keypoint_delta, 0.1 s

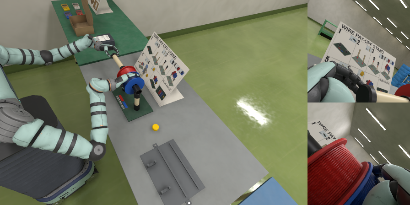R -62 651 644, 57 74 35, 64 -67 37, 81, tips 13 -11 103, 18 95 100, 3 95 102. L -196 653 883, 50 18 -85, -86 0 -51, 30, tips 13 -18 105, 18 -61 105, 4 -60 105. Base. Camera 833, 7 78 62, 100 -9 0

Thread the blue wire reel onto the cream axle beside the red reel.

R499499500503496502497502498t500527502i500486504m500484502 L510501482513500508487500492t502473492i499518495m500509497 B500500500
